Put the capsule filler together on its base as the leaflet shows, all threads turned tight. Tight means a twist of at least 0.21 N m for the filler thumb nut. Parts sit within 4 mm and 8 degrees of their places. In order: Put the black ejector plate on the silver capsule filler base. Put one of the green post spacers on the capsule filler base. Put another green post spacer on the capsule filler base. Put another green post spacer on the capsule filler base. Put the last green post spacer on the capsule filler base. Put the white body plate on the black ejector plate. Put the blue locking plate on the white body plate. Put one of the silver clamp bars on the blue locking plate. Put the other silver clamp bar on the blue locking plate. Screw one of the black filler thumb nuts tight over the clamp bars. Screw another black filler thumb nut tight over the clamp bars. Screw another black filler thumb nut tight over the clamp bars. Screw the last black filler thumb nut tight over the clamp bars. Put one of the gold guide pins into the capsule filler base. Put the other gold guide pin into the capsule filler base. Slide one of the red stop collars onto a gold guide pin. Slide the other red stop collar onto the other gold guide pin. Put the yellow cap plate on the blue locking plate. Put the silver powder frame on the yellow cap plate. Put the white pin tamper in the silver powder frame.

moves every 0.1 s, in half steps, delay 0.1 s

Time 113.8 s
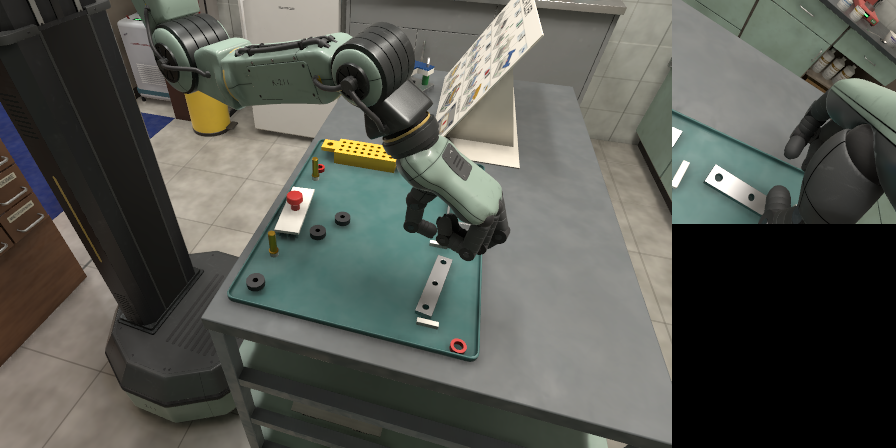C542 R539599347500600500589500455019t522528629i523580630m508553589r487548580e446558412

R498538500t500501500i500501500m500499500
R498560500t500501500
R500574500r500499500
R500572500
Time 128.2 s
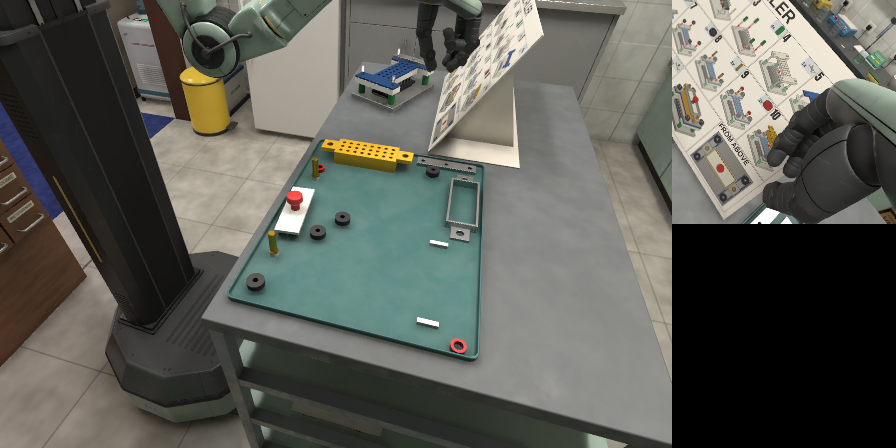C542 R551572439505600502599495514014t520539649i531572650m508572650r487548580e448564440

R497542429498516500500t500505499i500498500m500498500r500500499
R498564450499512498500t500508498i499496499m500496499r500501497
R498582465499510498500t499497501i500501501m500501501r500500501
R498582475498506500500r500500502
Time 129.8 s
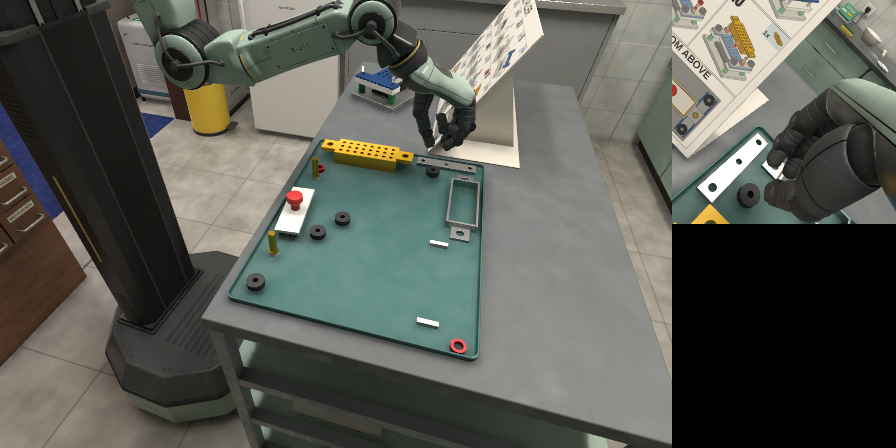C542 R550600418506600500600494497012t519540649i531572650m508571650r487549580e436568437

R500552500
R500544502
R500530500498500500500
R500518500
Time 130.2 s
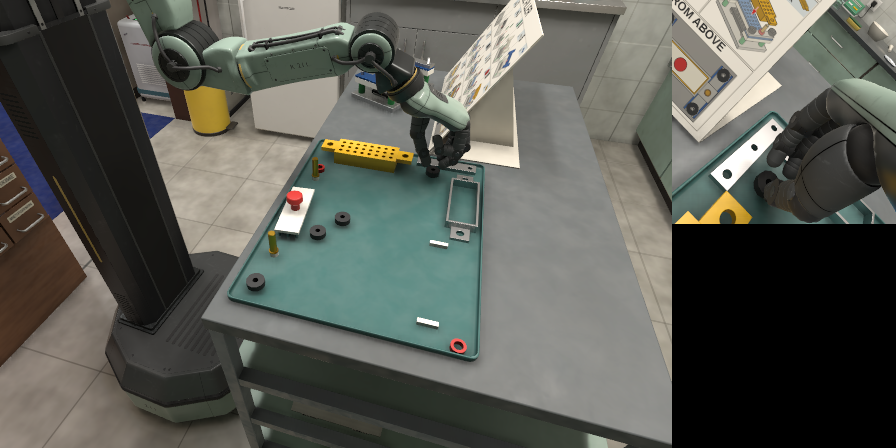C542 R550611418506600500600494497012t519540649i531572650m508571650r487549580e435568438

R498512500
R492510498m500501500
R485510494
R476510490t501500500
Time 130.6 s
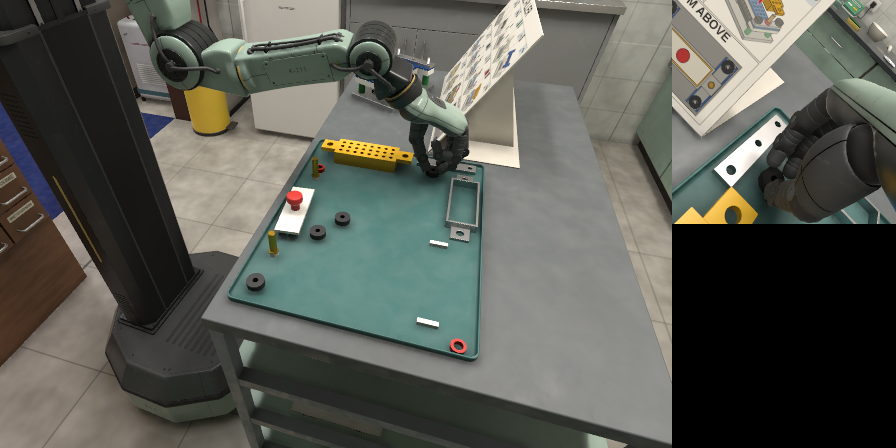C542 R550613418507600499600493497012t519540649i531572650m508572650r487549580e434569438

R468508488
R463508485
R461508484i499497500m500500501
R461508484
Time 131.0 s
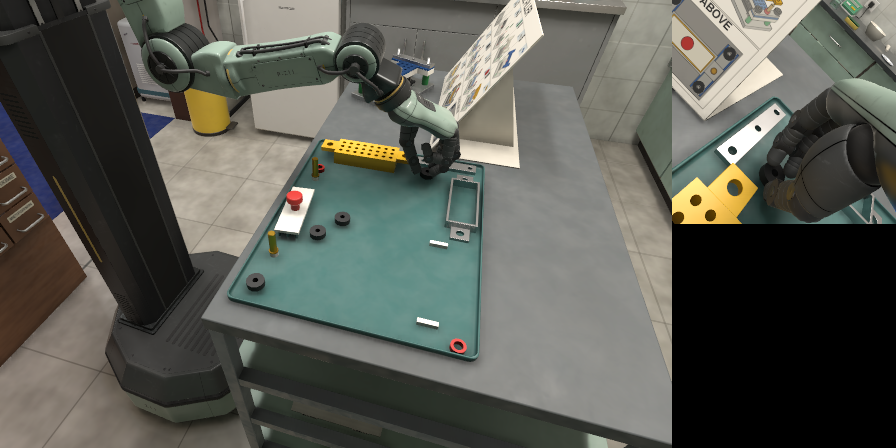C542 R545613415508600499600492497014t520540649i531574650m508572649r487549580e429570438

R461508484
R461508484i499497499
R461508484
R461508484
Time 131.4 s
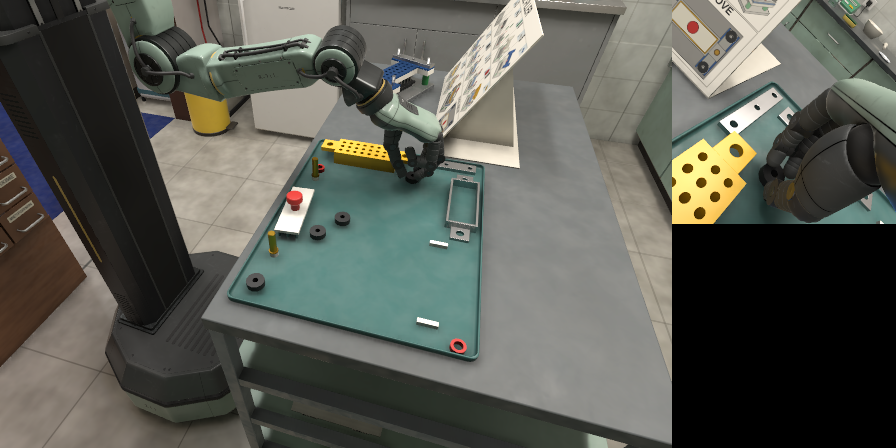C542 R537613412508600499600492497013t520540649i531573651m508571649r487549580e423571439

R461508484
R463508485i500497499m500502502
R466508486
R474508490
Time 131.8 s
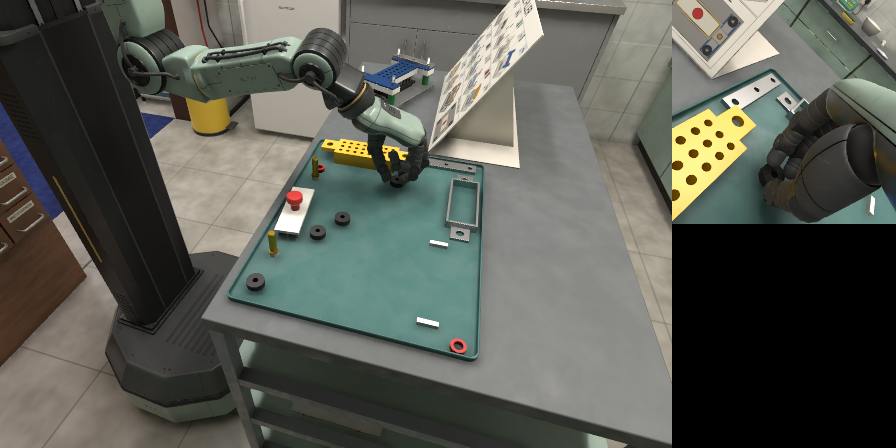C542 R529613409508600499600492497012t520540649i531572650m508571649r487549580e417572441

R479508493i499497499m500503502
R485504494m500502501
R491496496
R497476497i499495498
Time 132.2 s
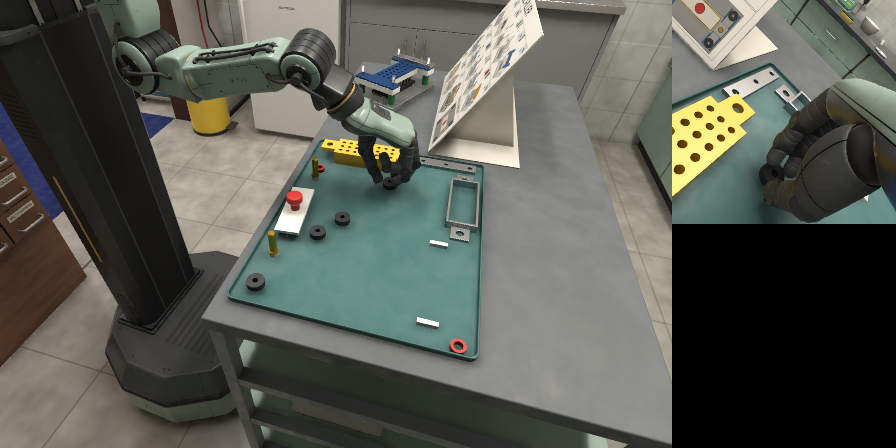C542 R525613407507600499600493497013t520540649i531573650m508573651r487549580e415572441

R500456500i500499499m500500499
R500456502i501502501m500499499
R500464502
R502478500m500499500
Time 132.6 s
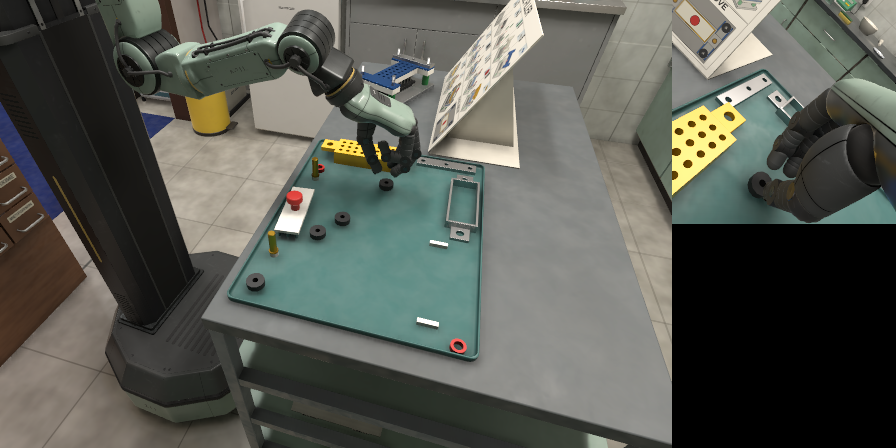C542 R524606407507600499600493497012t520540649i530569649m508573650r487549580e416572441

Ri500501500
hold
hold
R507488498t500499500i500502500m500501500
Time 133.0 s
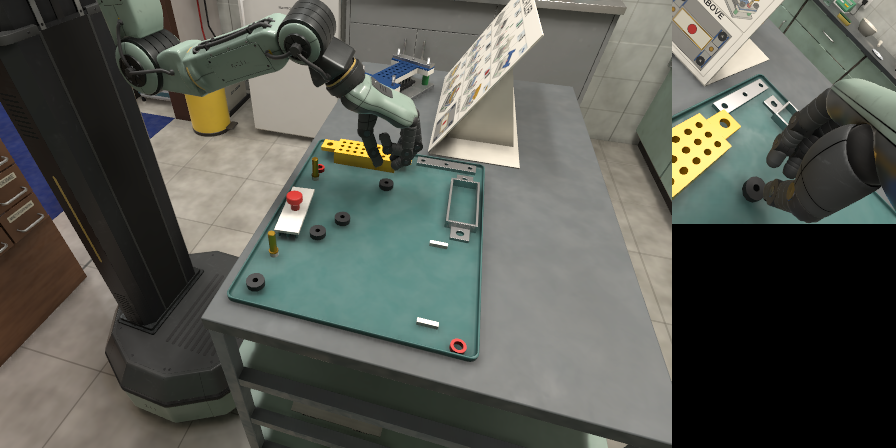C542 R525603407506600499600494497012t520540649i531571650m508572650r487549580e417572440

R516474494500504500500t500495500i500505500m500505500
R536472486500508500500t500492500i500508500m500508500
R555476478502512500500t500491500i500508500m500509500
R573480472501514502500t500494500
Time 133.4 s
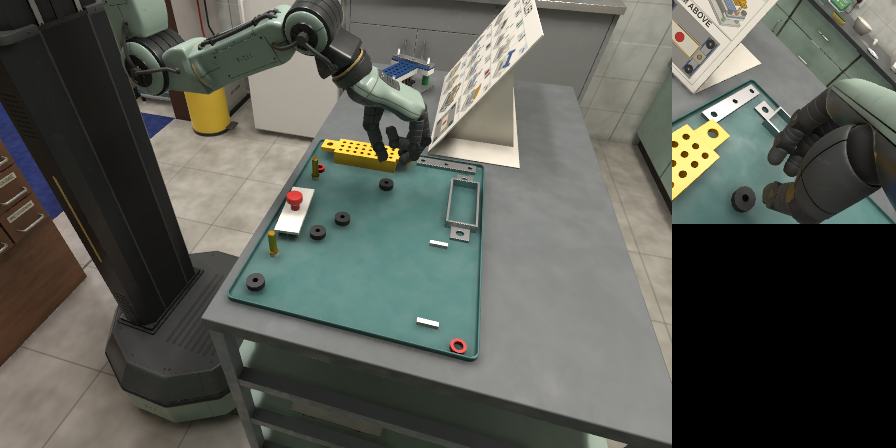C542 R529599405506600499600494494021t520536649i531576650m508576650r487549580e421571438

R584484467500518502500
R588492468500518500500
R584498469500518500500
R570504474500516500500
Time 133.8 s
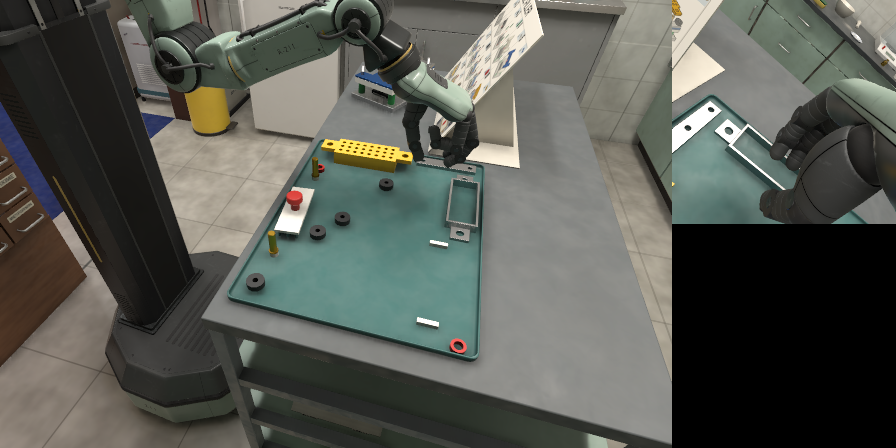C542 R546596399504600500598496481032t520531649i531581650m508582650r487549580e438567432

R557510479498512500500
R539516485498508500500
R521518491
R507512498499502498500
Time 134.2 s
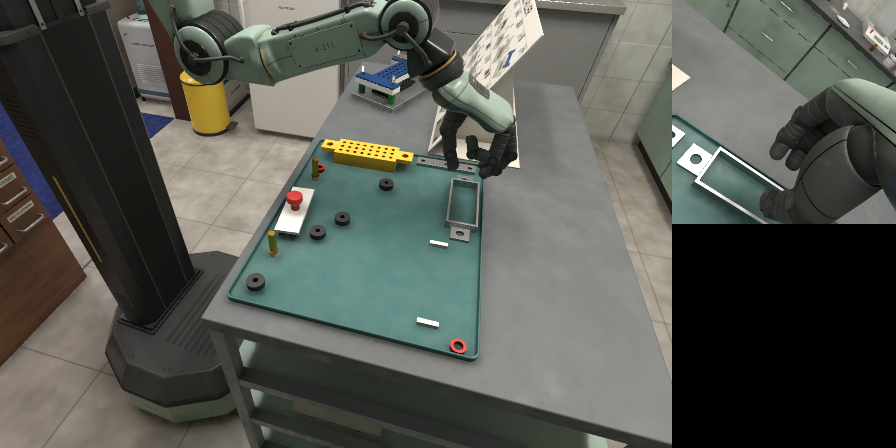C542 R559598394503600499596497472032t520531649i531581650m508582650r487549580e449562429

hold
R500500500
hold
R500504500
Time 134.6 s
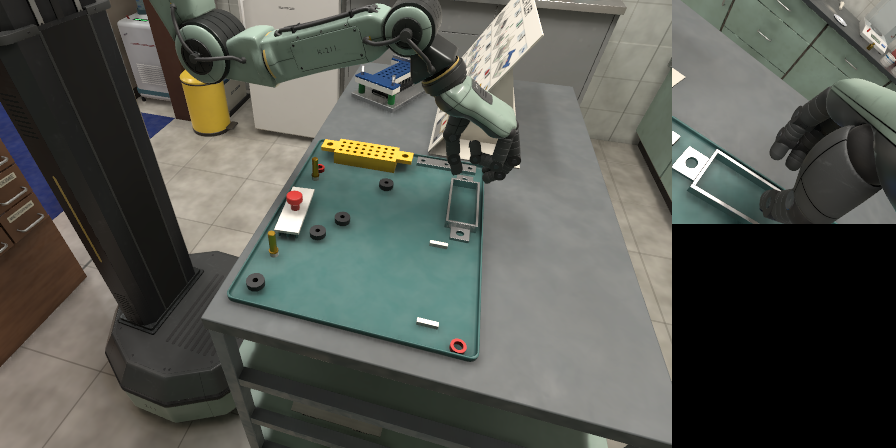C542 R560599393504600499596496472032t520531649i531581650m508582650r487549580e449562429

R500518500
R500534500
R500546498502502500500
R500550498
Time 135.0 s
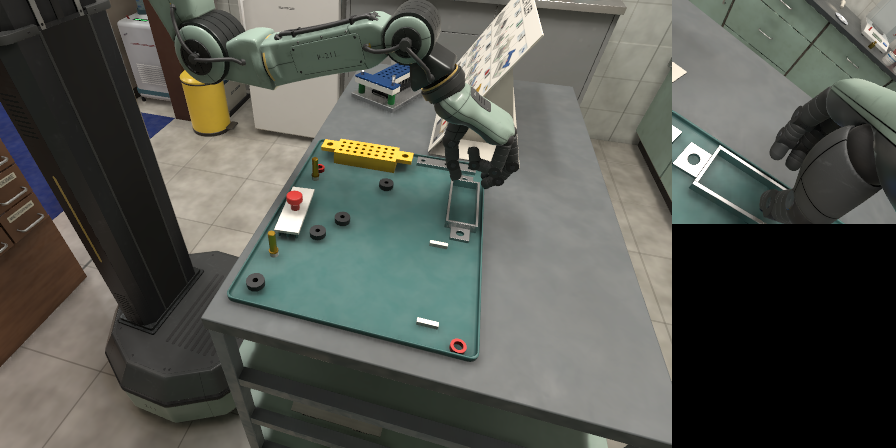C542 R560603393504600499596496472032t520531649i531581650m508582650r487549580e449562429

R500542500
R500530500
R500520500498500500500
R498512500
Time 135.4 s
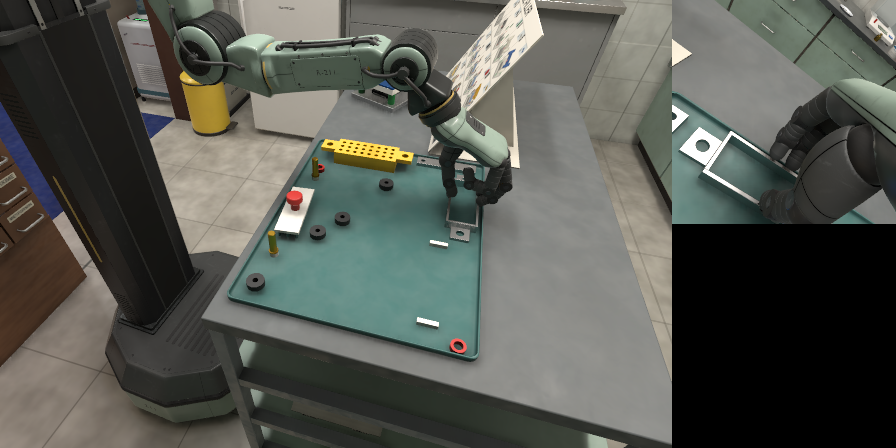C542 R560612393504600500596497471032t519531649i531581650m508582650r487549580e448562429

R491514502
R483514502
R472512504
R464512506t499495501
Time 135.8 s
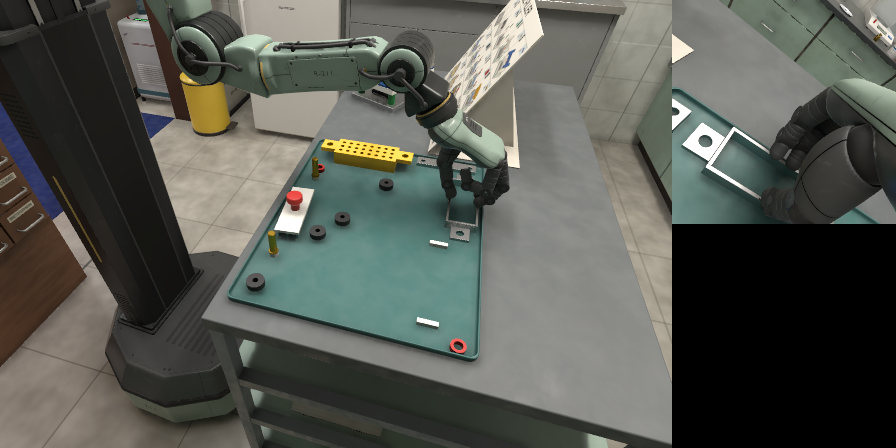C542 R559612393504600499596496471028t520535648i531581650m508582650r487549580e447563430

R461502507
R459498509
R459498507
R462500505
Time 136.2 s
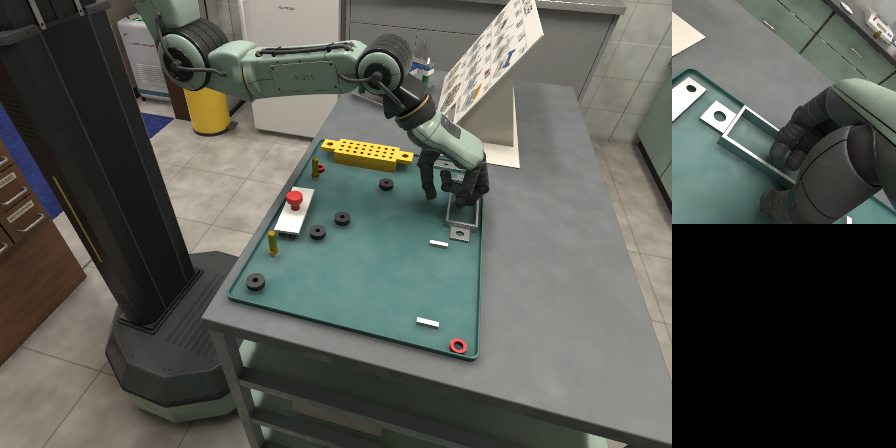C542 R550614395504600499596496471033t519530649i531581650m508582650r487549580e439566432

R463502501
R462502495t500501500m500499500
R464500485
R468500478
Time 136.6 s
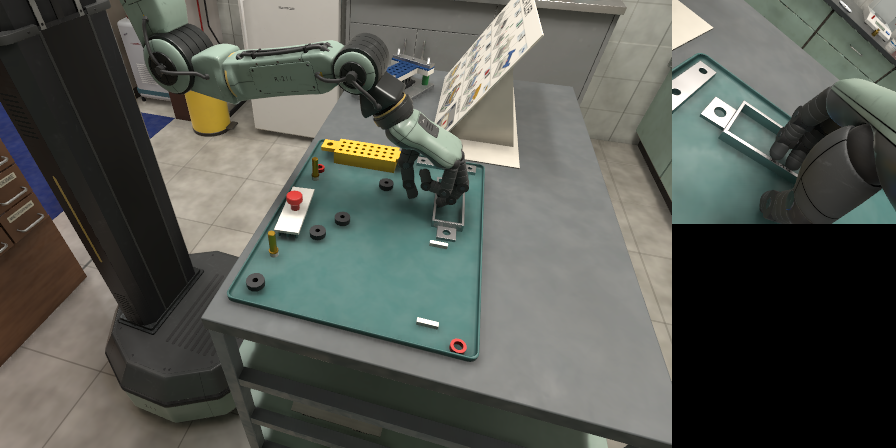C542 R542614395504600499596496471033t519530649i531582650m508582650r487549580e431569434

R471500475
R473502475
R480502481
R485500486
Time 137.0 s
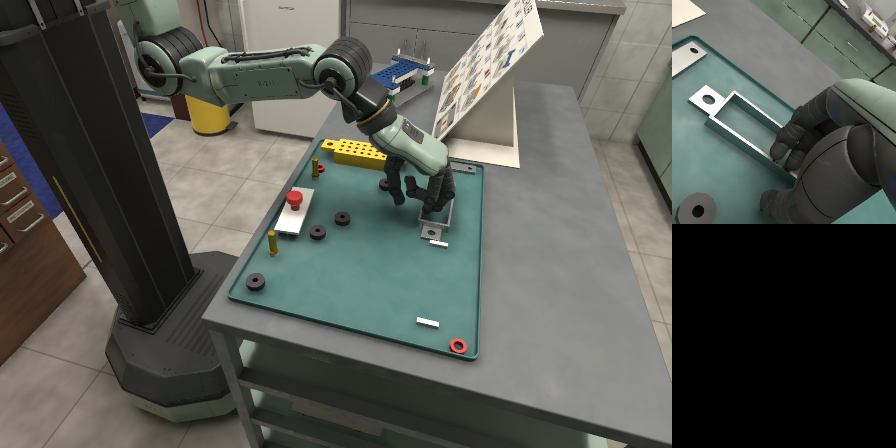C542 R536614390504600499596496471032t519531649i531582650m508582650r487549580e428570434

R494492492
R499484498
R500470498
R500460500
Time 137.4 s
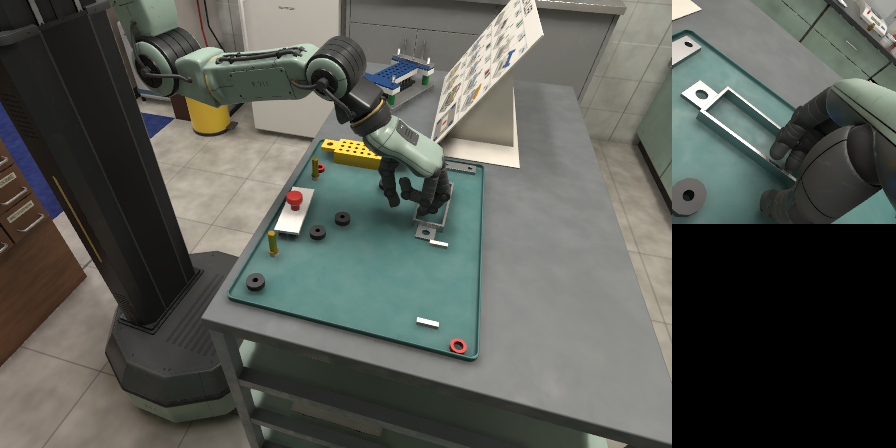C542 R534612388504600499596496471032t519531649i531582650m508582650r487549580e427570434

R500458500
R500466500
R500482500
hold
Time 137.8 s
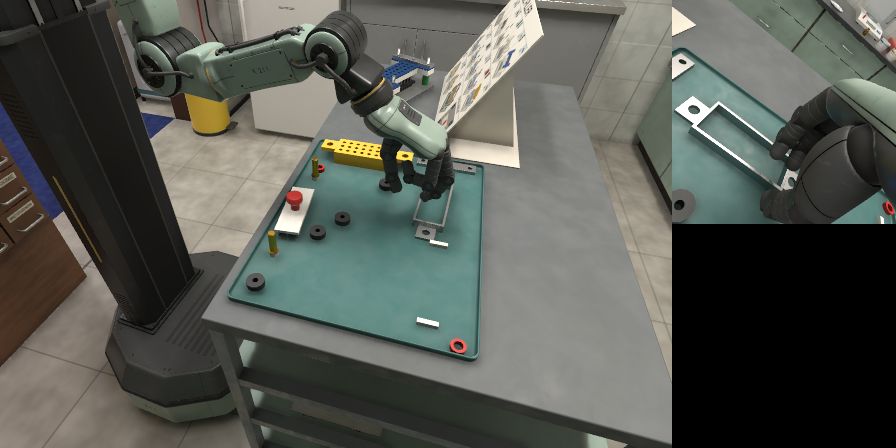C542 R533604388504600499596496471032t519531649i531582650m508582650r487549580e428570433

hold
R511482505t500499500i500501500m500501500
R524468510501502502500t500495500i500505500m500505500
R545468517501506504500t500492500i500508500m500508500
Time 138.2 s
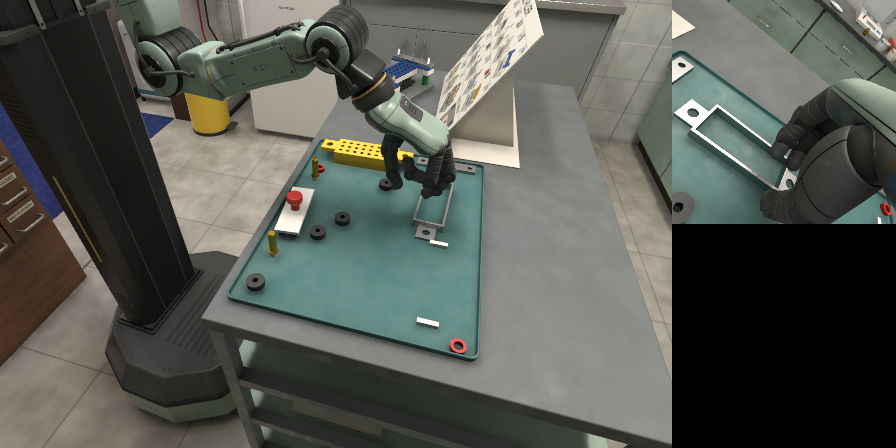C542 R534602388504600499596496471032t519531649i531582650m508582650r487549580e429569433

R558482524501508504500t500489500i500510500m500511500
R553498521501506504500t500489500i500511500m500511500
R536512515501504502500t500490500i500509500m500509500
R515510506
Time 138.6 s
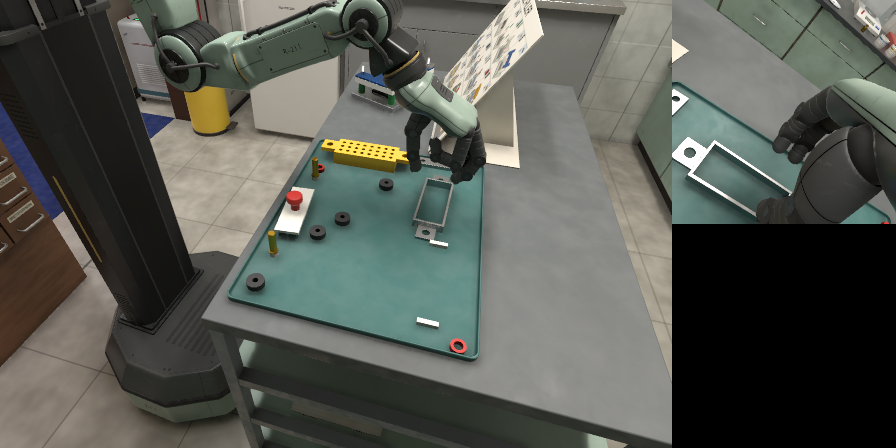C542 R545598393500600500594500466053t519520649i531592650m508593650r487549580e439566431

hold
hold
hold
R502516500
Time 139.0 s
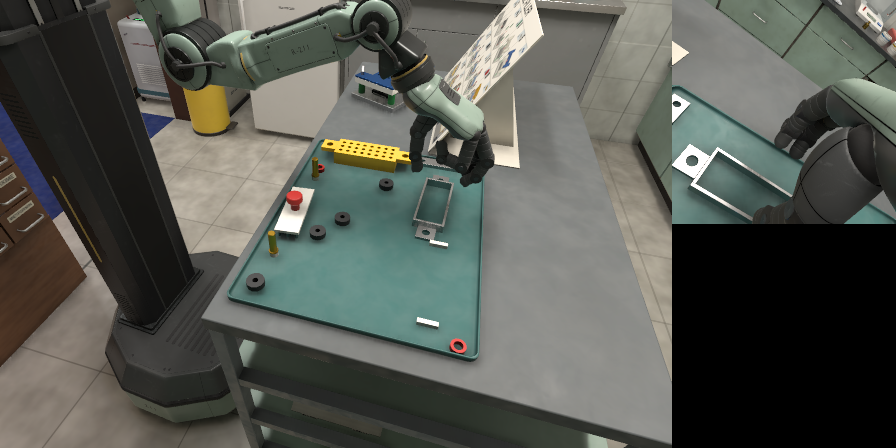C542 R547599393500600500594500465065t519514649i531598650m508598650r487549580e441566431

R502532500
R500546502
R498552500
R498552500
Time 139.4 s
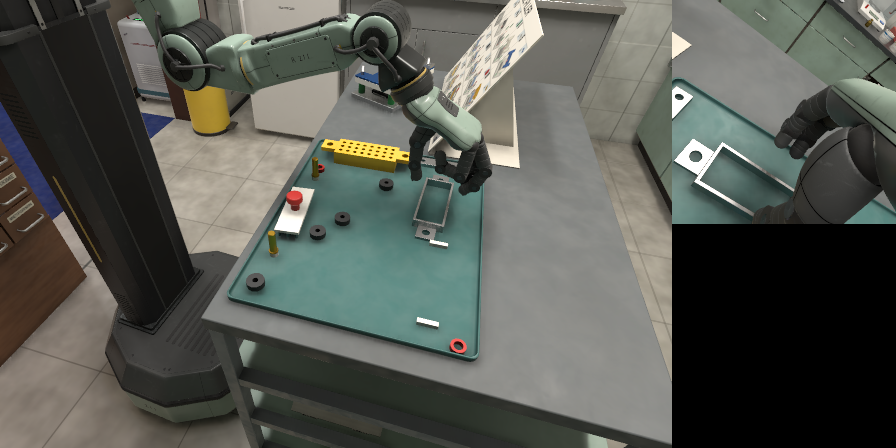C542 R547605393500600500594500465065t519514649i531598650m508598650r487549580e440566432

R500544500
R500532500
R500522502
hold
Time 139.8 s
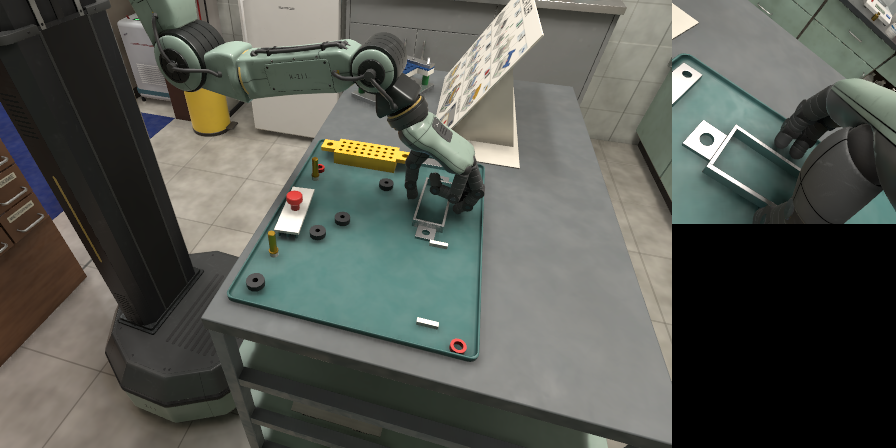C542 R547615393500600500594500465065t519514649i531598650m508598650r487549580e438567432

R500502500
R500502500
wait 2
Rm500501500
Rt500505500i500496500m500496500
Rt500507500i500495500m500495500
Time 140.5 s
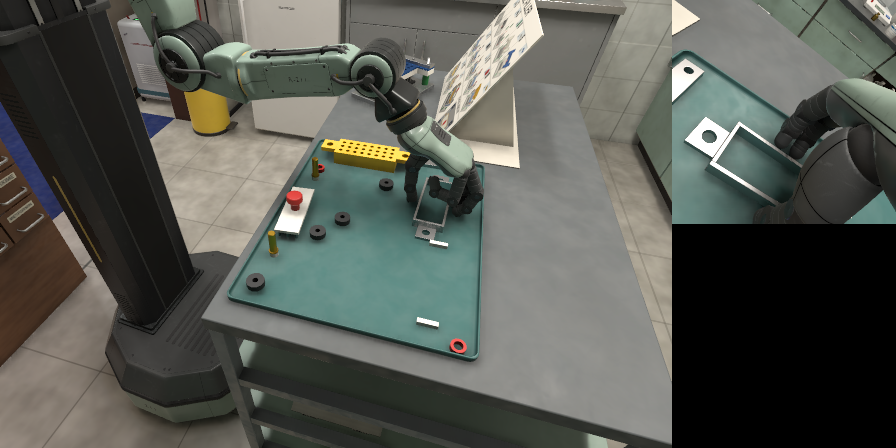C542 R547616393500600500594500465065t519514649i531598650m508598650r487549580e438567432

Rt500506500i500495500
Rt500504500i500495500m500495500
Rt500504500i500495500m500495500
Ri500495500m500495500
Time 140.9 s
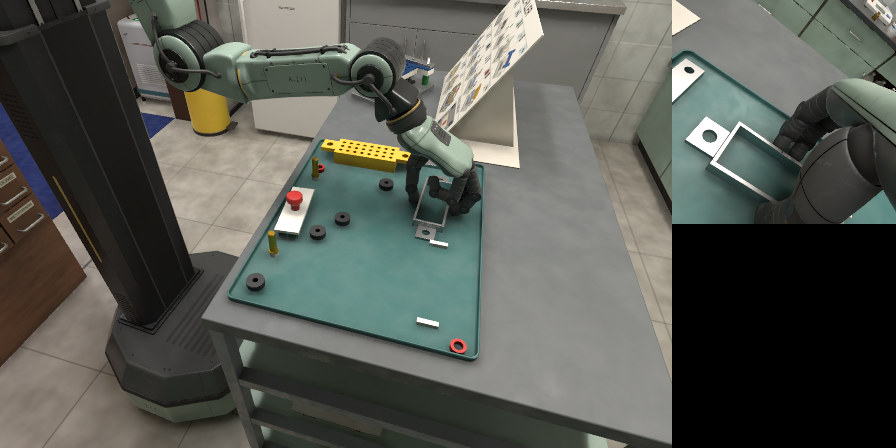C542 R547616394500600500594500465055t519519649i531592650m508593650r487549580e438567432

Rt500504500i500495500m500495500
Ri500499500m500499500
Rt501512498i499496499m500496498r500500497
Rt502519497i499493499m500493498r500500496
R500496500t502521496i499491498m500492497
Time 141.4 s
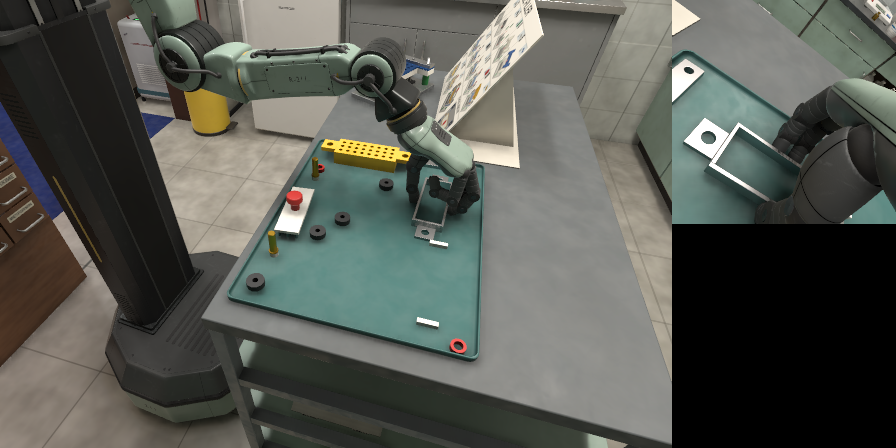C542 R547616394500600500594500465051t519519649i531589650m508589650r487549580e438567432

R499484498t501520496i499489498m500490497r500500496
R494470492
R485462484r500500497
R472466471m499490498r500501497
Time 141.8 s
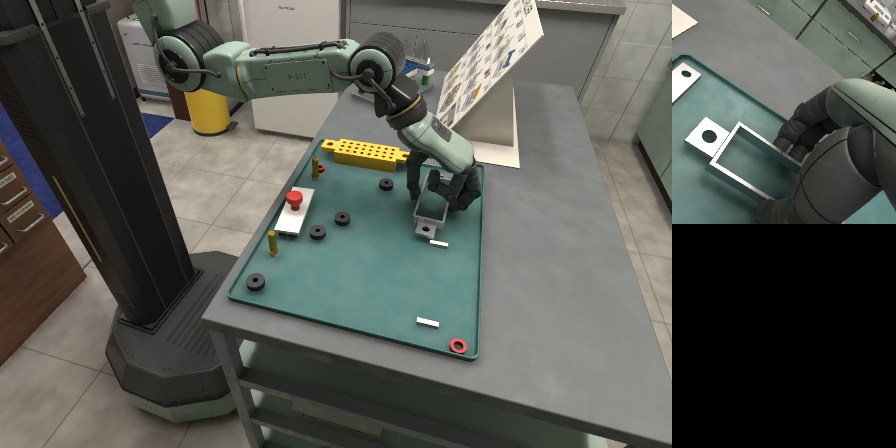C542 R546613393500600500594500465049t519521649i531589650m508589649r487549574e438567432

R457478455
R444490441r500501497
R436498431
R437508435r500501497
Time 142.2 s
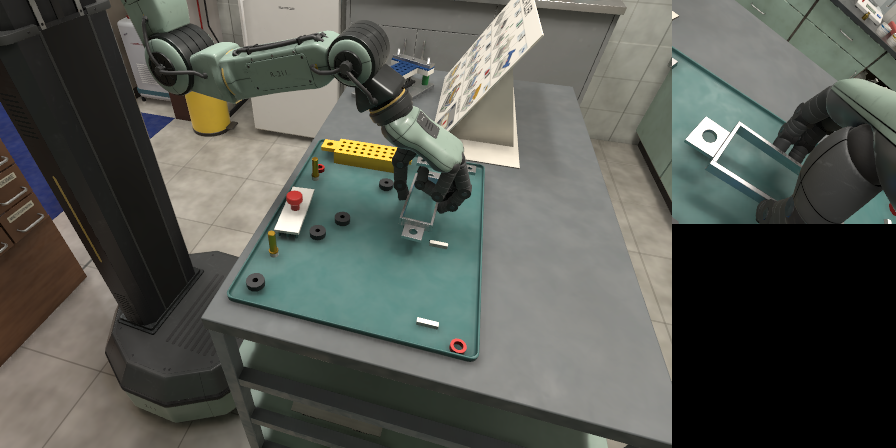C542 R537608384500600500594500465049t519521648i531589650m508589650r487550571e433568430

R447514446
R462518460
R477522476r500501499
R488520489
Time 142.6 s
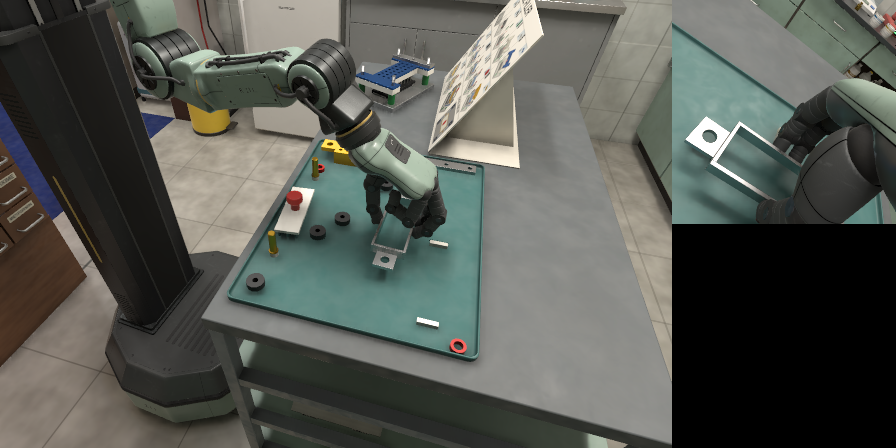C542 R526610371501600500594500465049t519521648i531589650m508589650r487551568e428569429

R495508495
hold
hold
R500500500
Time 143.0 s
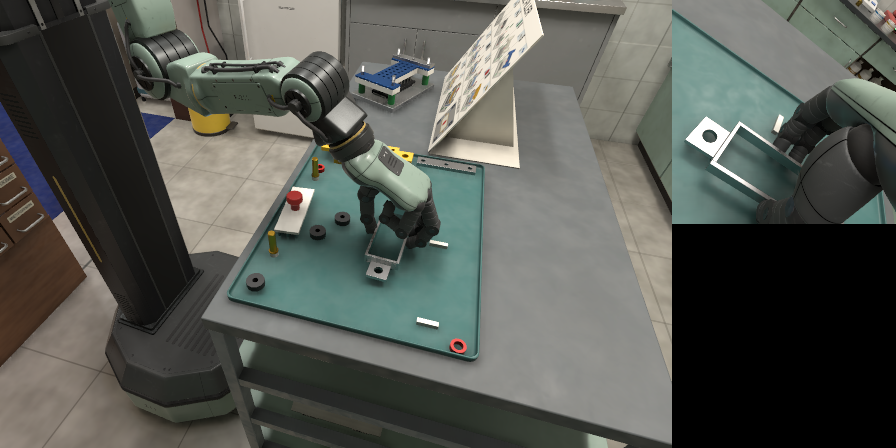C542 R524613370500600500594500465049t519521648i531589650m508589650r487552568e427569428

R500504500
R500512500
R498516500502498500500
R498514500
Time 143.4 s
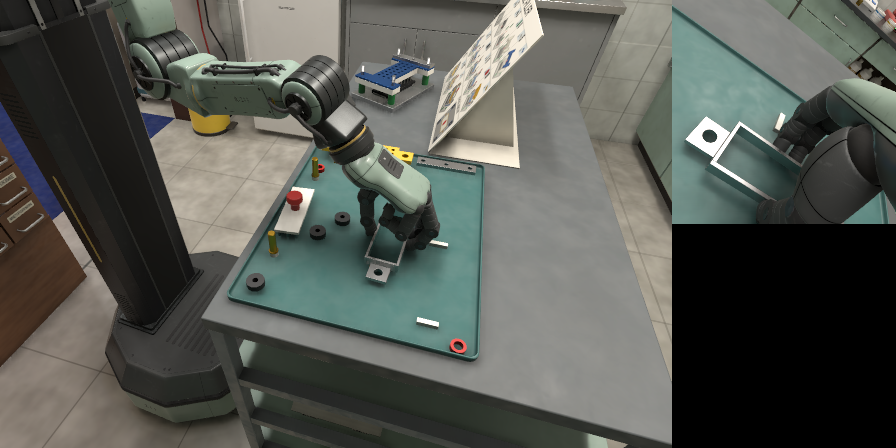C542 R524615370500600500594500466049t519521648i531589650m508589650r487552568e427569429

R500506498
R500502500
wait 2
Rt501510499i500495499m500495499
R500500500502500500500t499500500i500499500m500499500
Rt500499500i500501500m500501500
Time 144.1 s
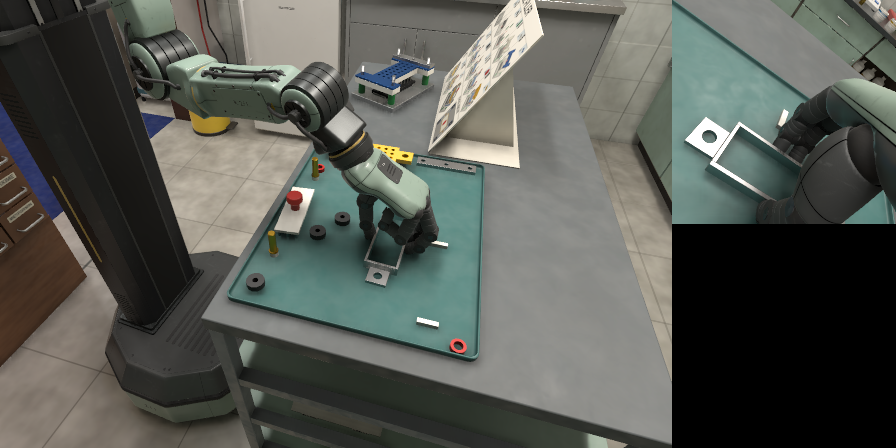C542 R524616370500600501594500466049t519521649i531589650m508589650r487552568e427569428

hold
Rt500501500i500502500m500502500
Rt501500500m500502500
Rt500496500i500505500m500506500r500500501
Rt500495500i500506500m500509500r500498505
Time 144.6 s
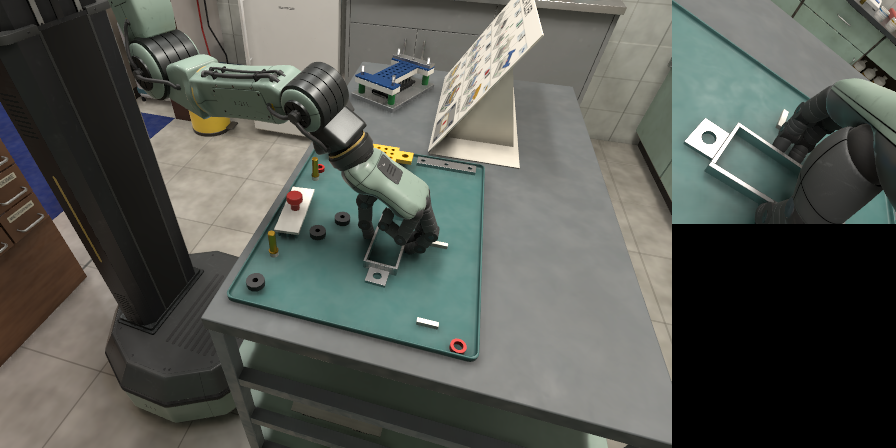C542 R524616370500600502594501466053t519518649i531591650m508590650r487552568e428569428

Rt500496500m500509500r500499506
Rt500499500r500499506
Rt501501500r500499506
Rr500499505
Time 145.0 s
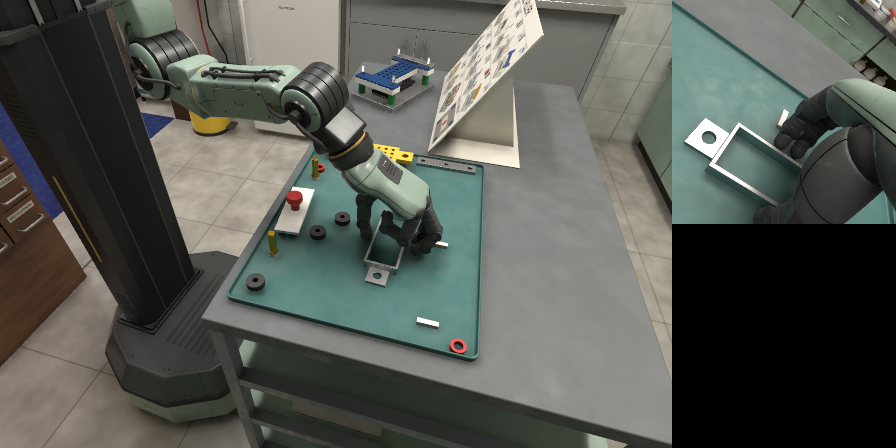C542 R524616370500600502594501466065t519514649i531596650m508599649r487550573e428569428

R500498500r500499504
Rm501500501
R500494500m501498500
R500486502m500497500r500500501
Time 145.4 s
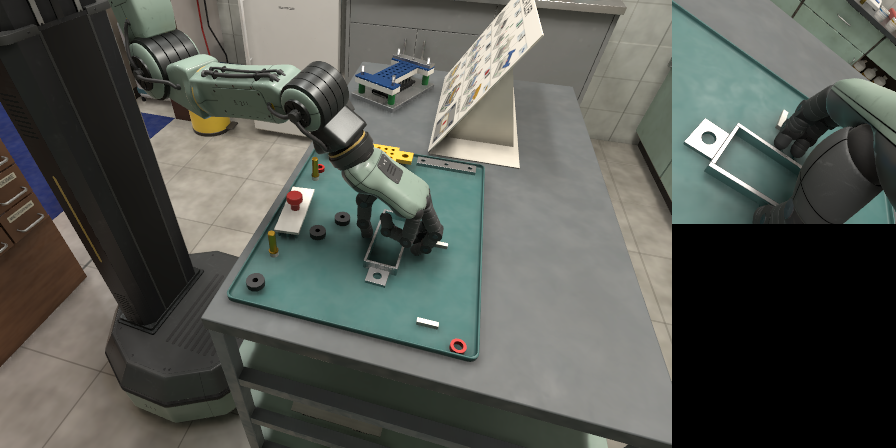C542 R524616370500600502594501466064t520515649i531596650m508600650r487549579e428569428

R500478502
R500476500
R500482498m500499500
hold
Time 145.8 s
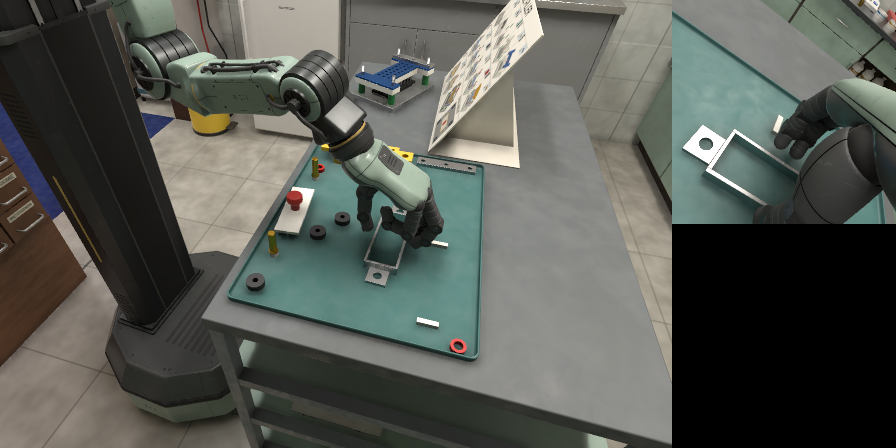C542 R524612370500600502594501466063t520515649i531596650m508597650r487549580e428569428

hold
hold
Ri500502500m500499500
Rt499494501i497509502m499488497
Rt500483501i494518501m498465475
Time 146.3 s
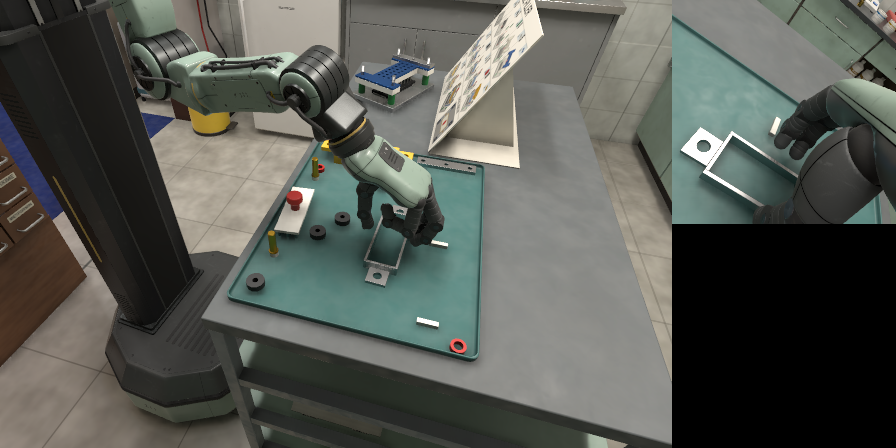C542 R524611370500600502594501466063t520515649i531597650m508596650r487549580e428569428

Rt500477500i493523499m499458452
Rt501479498i493516498m501472452
Rt500487497i494511497m502489469
Rt500494498m501499486
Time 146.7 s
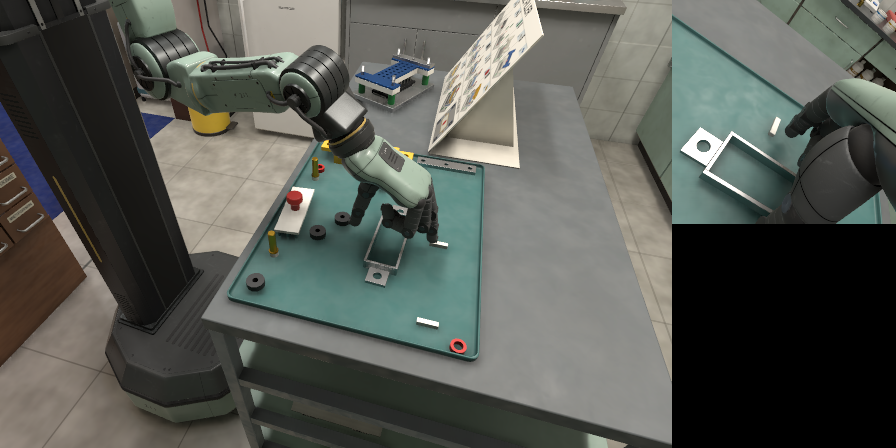C542 R524611370500600502594501466078t520491649i523622650m507554601r487549580e428569428

Rm500499493
Rt500499500m500500495
hold
hold
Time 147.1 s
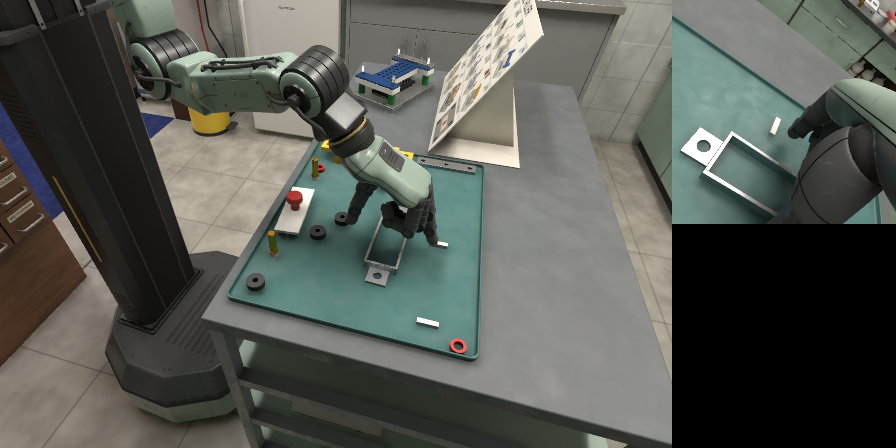C542 R524611370500600502594501466081t519487647i520621650m508553591r487549580e428569428

hold
R502484507500496500500t500508501i500497500
R507472514502492500500t500512501i500493500
R513470524504484501500t500514501i500491500
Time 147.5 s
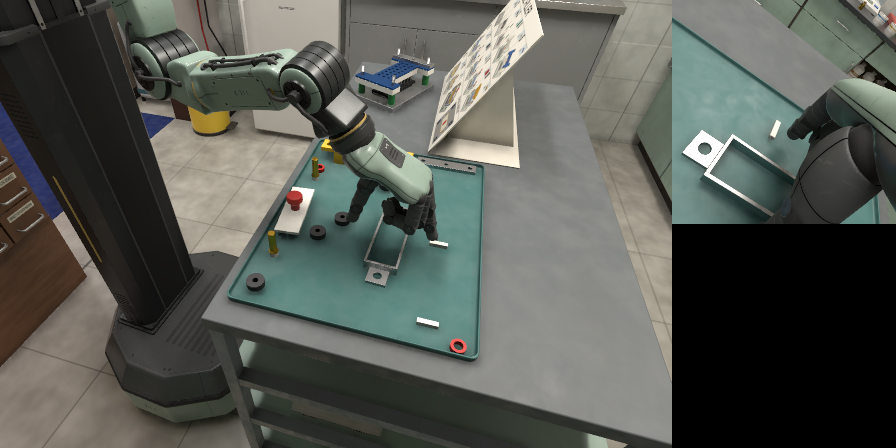C542 R524609371500600502595501468075t520491648i520618651m508553590r487549580e428569428

R519476531504478501500t500512500i500493499
R527476542506472501500t500506500i500493499
R529478550508466502500t500506500i500496500
R530478555508464502500t500502500i499500500
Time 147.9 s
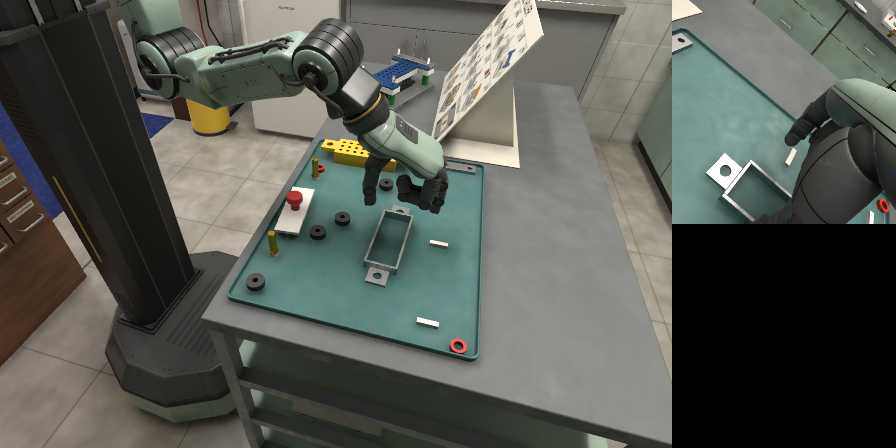C542 R529603379498600505599502486057t520504649i520608650m508553590r487549580e432567426

R532482555510464502500t500508500i500495500m500500499r500500499
R532482555510464502500t500501500i500498500r500499500
R532484555507462504500t500504500i500496500
R532486555507464504500t500498500i499500500
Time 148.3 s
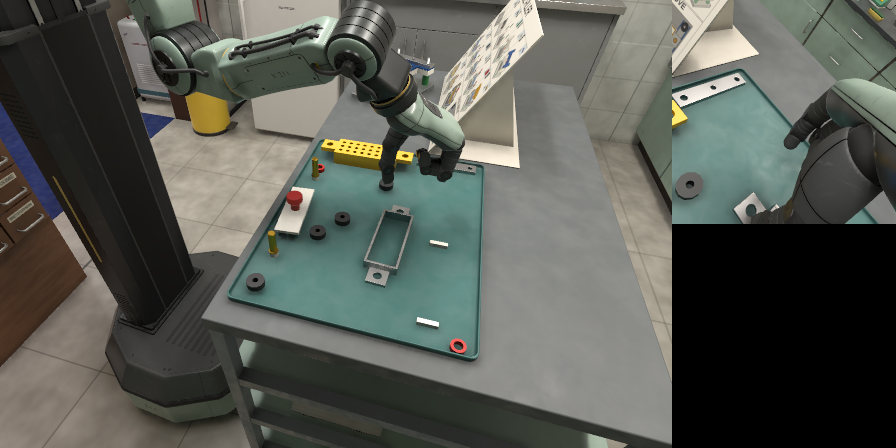C542 R536599391494599510599504514050t520509649i520605650m508553589r487548579e440564423

R534488556507464504500m500500501
R532492555507464506500
R532494555507464506500i501500500
R532494555507464506500
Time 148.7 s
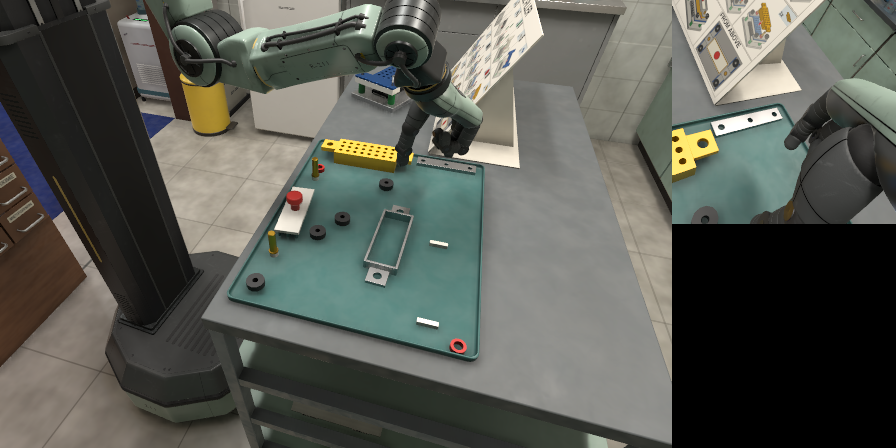C542 R542597403487599511591507541051t520508649i519604650m508553590r487548580e450559421

R530496553505466505500
R526500545505472505500
R520504538505476503500
R515510524503484503500
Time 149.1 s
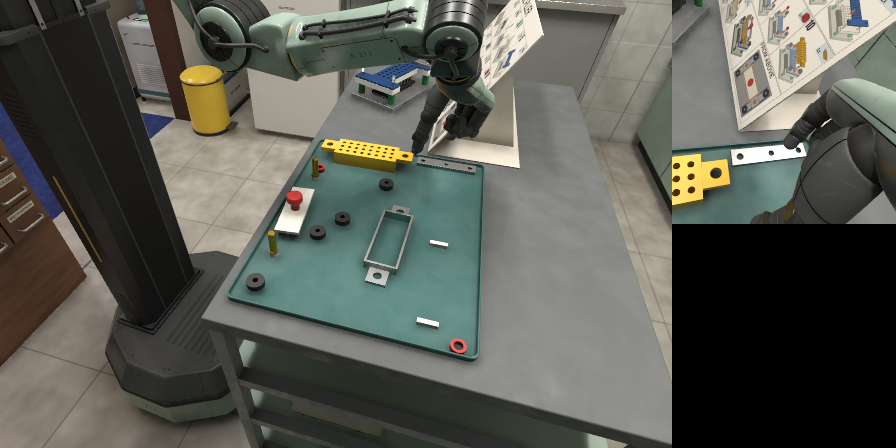C542 R548597414480597511578509562052t520508649i520604650m508553590r487548580e461553420

R510516517502490500500
R504512507
hold
R500500500500500500500
